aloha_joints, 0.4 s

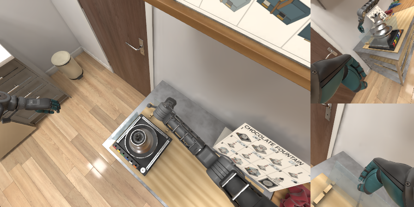R joints 16 7 -45 80 -19 -80 79, 512 -79 174, -1 1 -100, 84 -55 -2, 6, tips 15 36 124, 21 57 126, 4 57 126, -12 58 121. L joints 29 60 -33 47 108 -78 -104, 457 581 261, -1 0 -100, -34 94 1, 14, tips 15 -32 124, 21 -61 125, 4 -61 125, -13 -61 122. Torso joints 645. Base. Head 0 68. Camera 217 0 984, 37 0 -93, 0 -100 0
[0.498, 1.048, -0.576, 0.821, 1.890, -1.366, -1.814, 0.14, 0.015, -0.032, 0.124, 0.021, -0.061, 0.125, 0.004, -0.061, 0.125, -0.013, -0.061, 0.122, 0.287, 0.116, -0.779, 1.403, -0.337, -1.388, 1.384, 0.07, 0.015, 0.036, 0.124, 0.021, 0.057, 0.126, 0.004, 0.057, 0.126, -0.012, 0.058, 0.121, 0.645, 0.000, 0.000, 0.000, -0.002, 1.190]

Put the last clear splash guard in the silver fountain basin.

[0.498, 1.048, -0.576, 0.821, 1.890, -1.366, -1.814, 0.15, 0.015, -0.032, 0.124, 0.021, -0.061, 0.125, 0.004, -0.061, 0.125, -0.013, -0.061, 0.122, 0.287, 0.116, -0.779, 1.403, -0.337, -1.388, 1.384, 0.00, 0.016, 0.041, 0.123, 0.021, 0.051, 0.125, 0.004, 0.053, 0.125, -0.012, 0.048, 0.122, 0.645, 0.000, 0.000, 0.000, -0.005, 1.190]
